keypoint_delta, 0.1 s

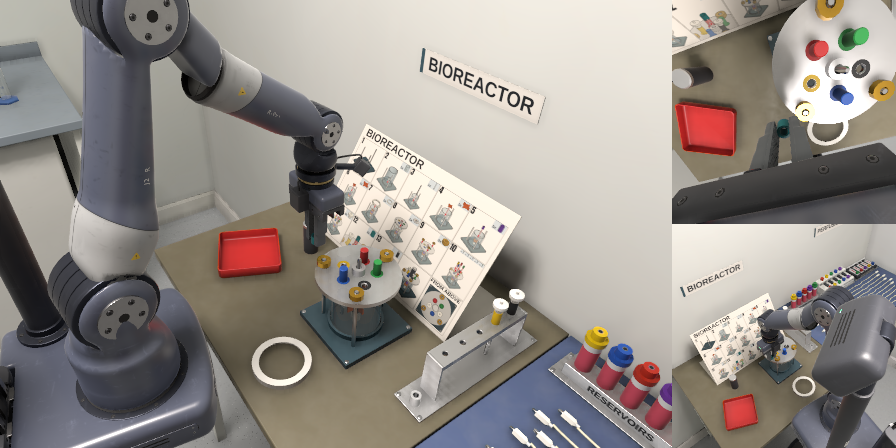R -25 580 729, 0 100 -1, 57 0 -82, 16. Base. Camera 772, 1 60 80, 100 -2 0

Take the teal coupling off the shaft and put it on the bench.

R459528520509501489491501515
